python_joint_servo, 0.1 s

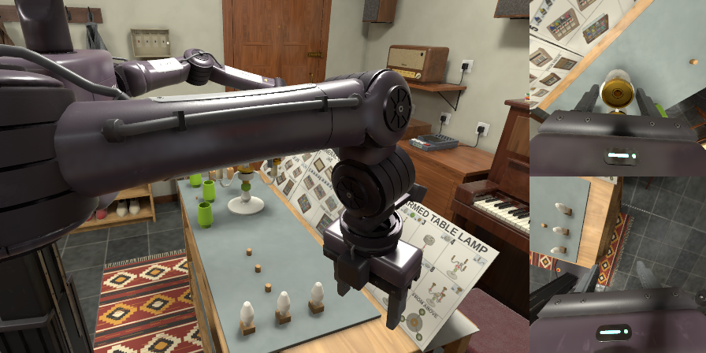R joints 120 64 -118 94 -76 13 88, 530 -361 369, 18 11 -98, 53 -85 0, 68. L joints 99 45 -129 49 -69 25 61, 572 490 246, 0 0 -100, -58 -82 0, 68. Torso joints 880. Base. Camera 325 -672 714, 16 90 -41, 99 -17 1
right.servo_j([2.092, 1.122, -2.054, 1.642, -1.327, 0.228, 1.529])
right.gripper.move(0.068)
left.servo_j([1.734, 0.788, -2.244, 0.858, -1.203, 0.441, 1.072])
left.gripper.move(0.068)
torso.move(0.880)
base.move(0.000, 0.000, 0.000)

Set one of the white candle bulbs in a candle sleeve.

left.servo_j([1.735, 0.788, -2.244, 0.861, -1.203, 0.440, 1.073])
